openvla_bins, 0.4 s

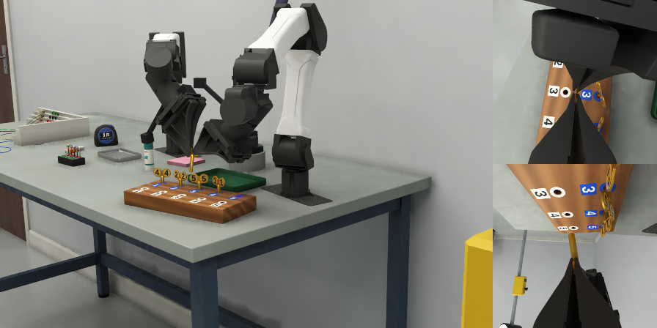R -128 -27 1508, 52 77 -38, 60 -1 80, 1. L -106 -31 1492, -58 68 44, 60 -1 80, 1. Camera 429, -2 -98 -22

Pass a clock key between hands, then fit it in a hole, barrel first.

128 128 127 127 128 128 96 128 128 128 128 128 128 1
